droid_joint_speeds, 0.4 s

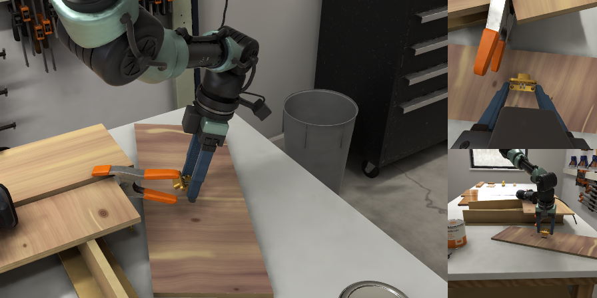R joints -60 30 51 49 -11 -82 -134, 347 278 726, -27 14 -95, 46 89 0, 50. Torso joints 715. Camera -71 -347 1295, 51 65 -56, 78 -62 -1

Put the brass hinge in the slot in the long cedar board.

[0.37, 0.20, -0.03, -0.50, -0.08, 0.11, -0.13, 0.50, 0.000]
